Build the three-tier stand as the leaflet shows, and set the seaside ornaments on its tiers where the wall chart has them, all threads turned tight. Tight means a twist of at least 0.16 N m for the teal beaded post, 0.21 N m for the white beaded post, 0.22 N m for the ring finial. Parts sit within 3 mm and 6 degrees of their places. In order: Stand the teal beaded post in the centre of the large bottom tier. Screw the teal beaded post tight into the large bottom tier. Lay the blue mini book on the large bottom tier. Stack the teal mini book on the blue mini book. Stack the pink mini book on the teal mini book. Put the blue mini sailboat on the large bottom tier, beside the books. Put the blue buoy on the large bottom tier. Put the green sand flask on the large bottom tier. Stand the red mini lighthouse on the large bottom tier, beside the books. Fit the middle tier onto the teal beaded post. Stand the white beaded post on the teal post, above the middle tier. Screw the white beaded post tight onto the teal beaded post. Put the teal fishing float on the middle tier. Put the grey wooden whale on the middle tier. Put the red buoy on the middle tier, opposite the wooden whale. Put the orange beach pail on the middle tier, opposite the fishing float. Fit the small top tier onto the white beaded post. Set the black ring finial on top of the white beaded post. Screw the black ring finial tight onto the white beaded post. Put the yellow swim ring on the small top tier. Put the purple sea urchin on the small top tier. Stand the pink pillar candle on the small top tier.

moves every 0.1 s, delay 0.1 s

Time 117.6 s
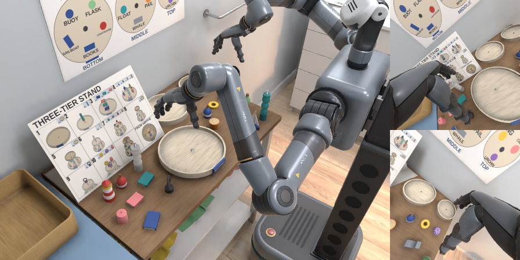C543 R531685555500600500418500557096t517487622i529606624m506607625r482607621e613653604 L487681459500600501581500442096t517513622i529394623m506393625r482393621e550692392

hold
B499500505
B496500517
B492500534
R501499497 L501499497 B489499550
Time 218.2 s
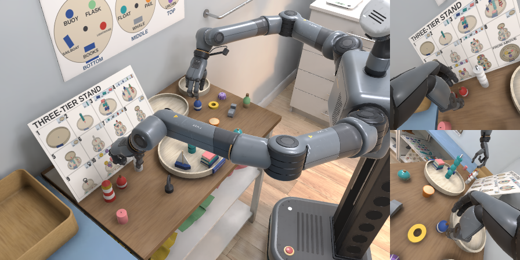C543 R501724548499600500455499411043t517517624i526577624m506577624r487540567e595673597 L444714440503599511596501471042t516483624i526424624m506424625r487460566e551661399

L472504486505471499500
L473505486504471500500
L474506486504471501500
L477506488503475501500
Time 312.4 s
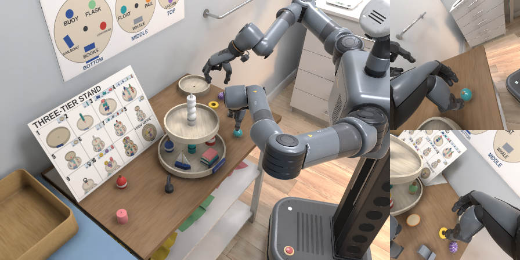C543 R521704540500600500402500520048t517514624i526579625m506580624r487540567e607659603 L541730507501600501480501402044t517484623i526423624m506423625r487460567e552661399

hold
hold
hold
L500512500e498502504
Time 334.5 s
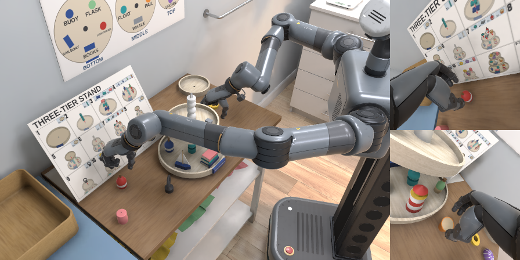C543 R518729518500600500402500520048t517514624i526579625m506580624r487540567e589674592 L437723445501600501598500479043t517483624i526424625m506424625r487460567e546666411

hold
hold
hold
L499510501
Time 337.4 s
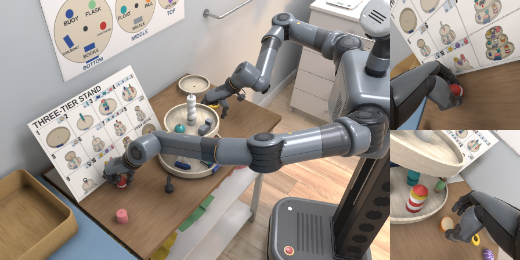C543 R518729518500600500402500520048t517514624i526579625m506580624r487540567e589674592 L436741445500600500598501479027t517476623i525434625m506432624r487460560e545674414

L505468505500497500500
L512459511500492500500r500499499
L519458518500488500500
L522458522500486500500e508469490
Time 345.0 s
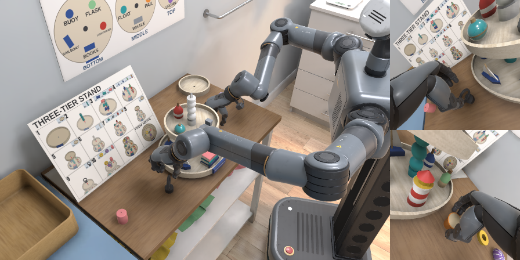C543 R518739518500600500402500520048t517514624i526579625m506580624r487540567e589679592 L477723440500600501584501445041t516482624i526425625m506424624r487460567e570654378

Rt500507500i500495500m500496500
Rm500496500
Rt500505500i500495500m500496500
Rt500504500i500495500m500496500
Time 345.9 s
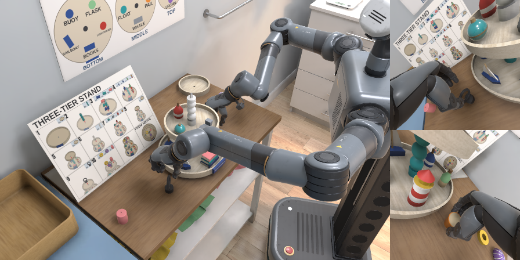C543 R518739518500600500402500520036t517521624i526573625m506573624r487540567e589679592 L477723440500600501584501445041t516482624i526425625m506424624r487460567e570654378

hold
Rt500508499i500494499m500496499r500500497
Rr500500497
Rr500500497
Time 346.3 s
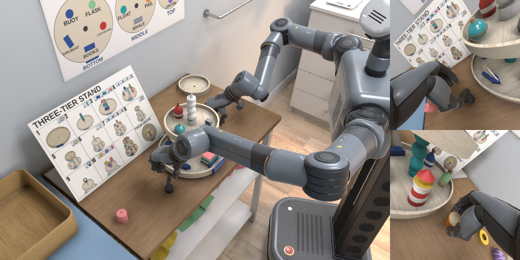C543 R518739518500600500402500520033t516522624i526572625m506573624r487540563e589679592 L477723440500600501584501445041t516482624i526425625m506424624r487460567e570654378

Rt501509498r500500497
R500497500r500500497
R499481499e499489500
R498464497m500496499r500501498e499479500 Le500500500
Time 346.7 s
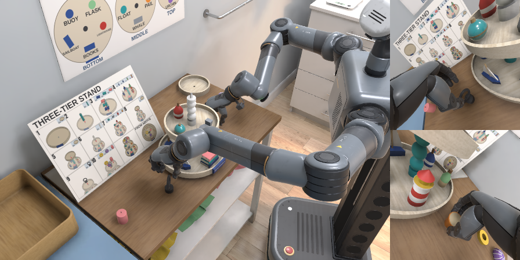C543 R517736518500600500402500520033t516523623i526572625m506573624r487540559e588677592 L477723440500600501584501445041t516482624i526425625m506424624r487460567e570654378

R497452493t502510498r500501498e495476498
R495448489e493477494
R493446486t502511498i500494499m500495499r500501499e490477489
R493447485e490477488
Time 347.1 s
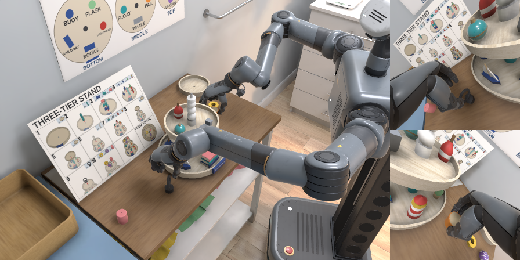C543 R516714513500600500402500520033t517523623i526572625m506573624r487542557e586667589 L477723440500600501584501445041t516482624i526425625m506424624r487460567e570654378

R492448484r500501499e489477485
R491451481e487477480
R487464472e482484473
R483480464e479490467
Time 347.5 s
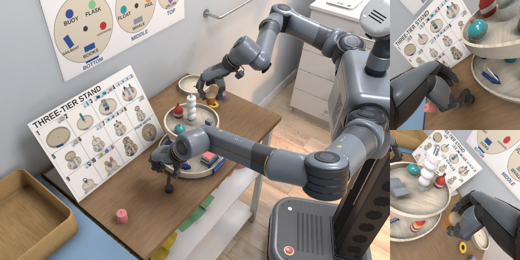C543 R511694504500600500402500520033t517523623i526572625m506572624r486543556e579658580 L477723441500600501584501445041t516482624i526425625m506424624r487460567e570654378

R482497465e480498467 L500500500
R485508472e485503474
R492509485e492502485
hold
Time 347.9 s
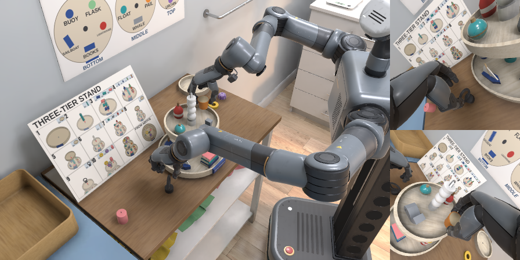C543 R505695492501600500402501520033t517523623i526572625m506572624r486543556e573658568 L477723440500600501584501445041t516482624i526425625m506424624r487460567e570654378

hold
L500499501
R500501499 L500500500
R500507499
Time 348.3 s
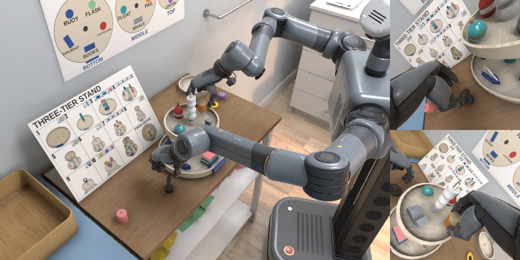C543 R505695492500600500402500520033t517523623i526572625m506572624r486543556e573658569 L477723441500600501584501445041t516482624i526425625m506424624r487460567e570654378

R501513500500500501500
R501513501
R501509501t500508499i500495499m500497499
Rt500503500i500498500m500499500
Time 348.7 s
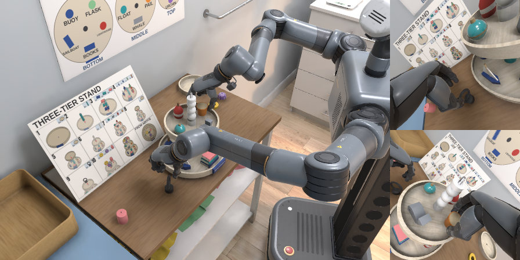C543 R505700492499600500402499520033t517523623i526572625m506572624r486543556e573660569 L477723441500600501584501445041t516482624i526425625m506424624r487460567e570654378

Rt500499500i500501500m500501500
R500500500i500502500
Rt500498500i500502500m500502500
Rt500498500i500502500m500503500 L500500500
Rt500497500i500503500m500504500
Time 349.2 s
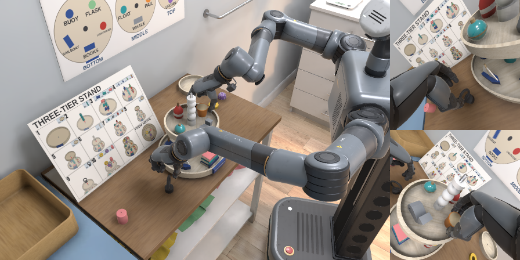C543 R505700492499600500402499520037t517520624i526574625m506574624r486543556e573660569 L477723441500600501584501445041t516482624i526425625m506424624r487460567e570654378

Rt500497500m500502500r500499503
Rr500498506
Rr500498507
Rr500499506
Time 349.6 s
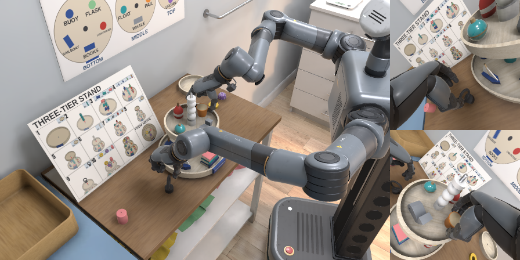C543 R505700492499600500402499520043t516517624i526577625m506577625r487541561e573660569 L477723440500600501584501445041t516482624i526425625m506424624r487460567e570654378

Rr500500504
Rr500500503
hold
hold
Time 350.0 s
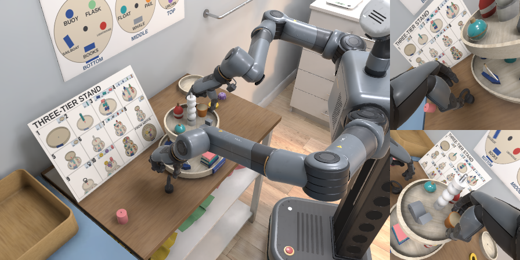C543 R506700492499600500402499520043t516517624i526577625m506577625r487540566e573660569 L477723440500600501584501445041t516482624i526425625m506424624r487460567e570654378

R500487500
R500475502t500503500i500496500m500497500
R501474510500501501500t500505500i499494500m500492500
R502483520501504502500t500505500m500490500
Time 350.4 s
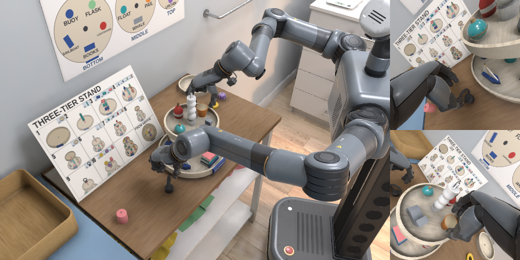C543 R506692494499600500402499521038t516519624i526573625m506574625r487540566e574657570 L477723440500600501584501445041t516482624i526425625m506424624r487460567e570654378

R503499533502506504500t500505500i499494500m500495500e512498521
R503515543502508505500t500504500i500495500m500497500e517505530
R503524546502508504500t500504500e519511532
R503526546502508504500i500498499m500498499e519511528
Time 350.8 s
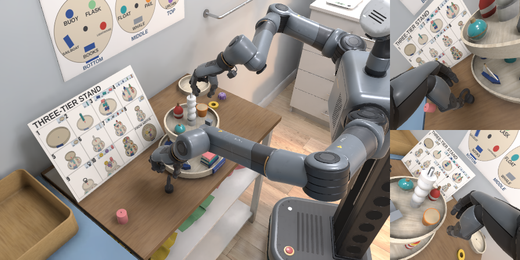C543 R506697511492600503405492531026t517525624i525567625m506567625r487540566e580659581 L477723441500600501584501445041t516482624i526425625m506424624r487460567e570654378

R503525545503509505500t501506499i500496499m500496499r500500498e520509526
R504525545503509505500t500501500i500499500m500499500r500500501
R503526545503508504500i500501501m500501501r500500501
R503526546503508504500
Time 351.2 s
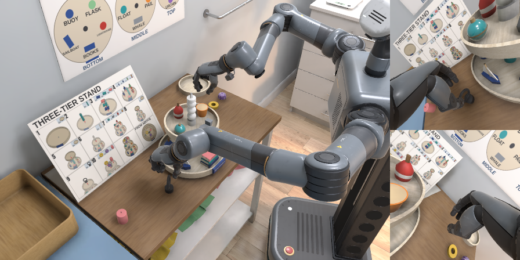C543 R507708531486599508411484542022t517527624i525566625m506566624r487540567e589664592 L477723440500600501584501445041t516482624i526425625m506424624r487460567e570654378

R503526546502509504500i500501500
R503526545502509504500e522508518
R504526545503508505500e522507516
R503525545503508505500e520508513
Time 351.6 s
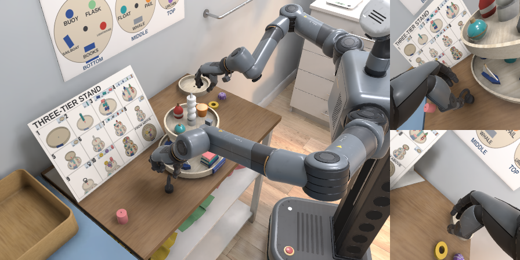C543 R508720554480597515419475554023t517527624i525567625m506567625r487540567e599668600 L477723440500600501584501445041t516482624i526425625m506424624r487460567e570654378

R503526545503509504500e518508512
R503525543503508504500e516507509
R503521538502507504500
R502516529501506504500
